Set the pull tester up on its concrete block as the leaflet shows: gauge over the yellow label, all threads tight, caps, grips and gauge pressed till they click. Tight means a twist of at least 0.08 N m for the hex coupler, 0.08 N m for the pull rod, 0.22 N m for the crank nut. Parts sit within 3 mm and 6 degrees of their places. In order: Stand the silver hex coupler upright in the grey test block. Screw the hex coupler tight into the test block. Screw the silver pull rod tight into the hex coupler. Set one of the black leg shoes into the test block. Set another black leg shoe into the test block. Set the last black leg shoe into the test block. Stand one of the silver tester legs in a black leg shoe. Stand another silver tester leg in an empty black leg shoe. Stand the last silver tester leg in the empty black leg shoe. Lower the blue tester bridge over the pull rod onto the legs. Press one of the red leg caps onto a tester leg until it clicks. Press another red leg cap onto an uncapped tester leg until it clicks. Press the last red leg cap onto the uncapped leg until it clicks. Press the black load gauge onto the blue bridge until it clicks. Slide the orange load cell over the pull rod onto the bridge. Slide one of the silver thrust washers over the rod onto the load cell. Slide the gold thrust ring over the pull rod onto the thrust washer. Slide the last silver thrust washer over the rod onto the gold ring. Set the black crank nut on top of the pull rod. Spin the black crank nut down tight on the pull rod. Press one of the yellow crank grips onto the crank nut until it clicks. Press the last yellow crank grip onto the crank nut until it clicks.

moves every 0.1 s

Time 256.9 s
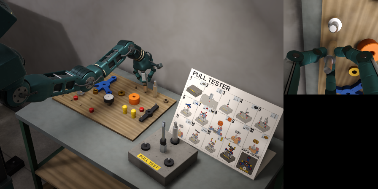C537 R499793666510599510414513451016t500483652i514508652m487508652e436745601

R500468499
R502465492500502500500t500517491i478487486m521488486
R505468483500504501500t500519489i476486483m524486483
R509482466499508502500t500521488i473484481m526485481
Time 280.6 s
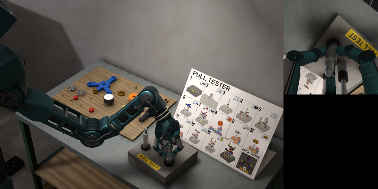C537 R522785537510599495420511560024t500481652i518511652m482511652e450768546

Ri502501500m498501500
hold
R500497500t500494500i504503500m496503500
R500492500t500489500i509505500m491505500
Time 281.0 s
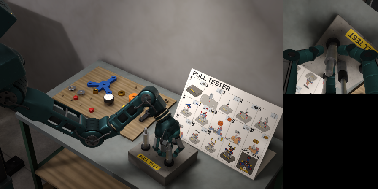C537 R522785537510599495420511560032t500475652i521512652m479512652e450768546

R500481500t500484500i514508500m486508500
R500470500t500483500i516509500m485509500
R502458503502501499500
R506449508504502497500
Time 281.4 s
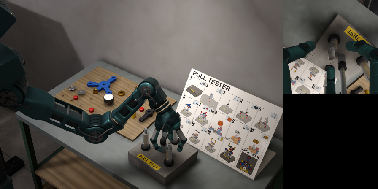C537 R523773538510599496421511560069t500456652i537521652m463521652e454762546

R512448520508505495500
R517455535514509493500
R519464547520512492500
R519470554523514492500
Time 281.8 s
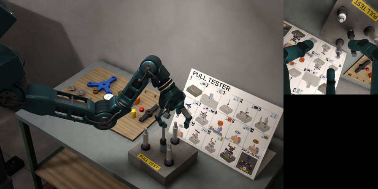C537 R529754551520597513429505571074t500454652i539523652m461522652e462748550

R517475557523515494500
R516478558524516495500
R515479559525518496500
R515479560526520497500
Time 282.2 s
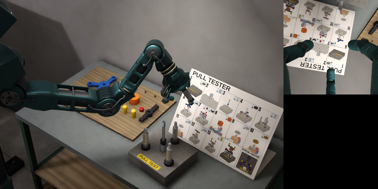C537 R537744576533586538448483584074t500454652i539523652m461522652e464739558

R513480560527522498500
R512480560528524499500
R510482558529526501500
R508483555529528502500
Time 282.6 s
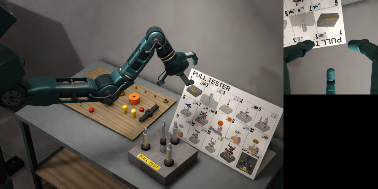C537 R542735602550567555477450583074t500454652i539523652m461522652e464732568

R505486551527529504500
R502488546526529505500
R498491541525530506500
R495494537524531507500
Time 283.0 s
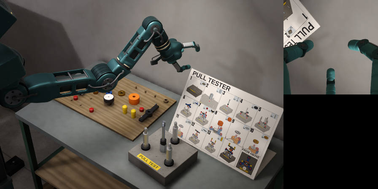C537 R544730622569551551513421560074t500454652i539523652m461522652e460728579

R491496533524531507500
R487498530524531507500
R483501527523531508500
R480504525523532509500
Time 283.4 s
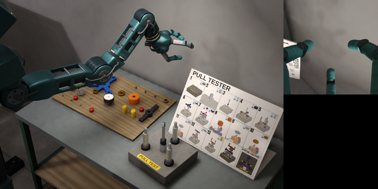C537 R540729633582545535538411524074t500454652i539523652m461522652e454726589

R476510524522532510500
R472517524522531511500
R467524525522531512500
R463531525523531513500
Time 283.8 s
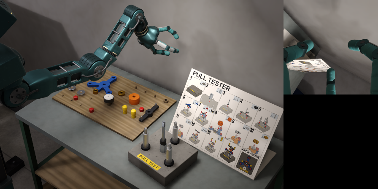C537 R527735644585552508551420469074t500454652i539523652m461522652e447728597

R460537526522530515500
R458539525520529516500
R456540525518526516500
R455541524516524516500
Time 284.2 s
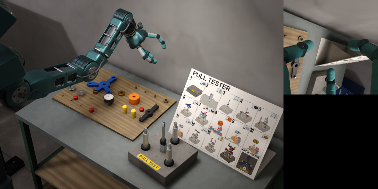C537 R509752654572569492544446428074t500454652i539523652m461522652e439735603

R455541523515522516500
R455540522514521516500
R454540521513520516500
R453538521512519517500
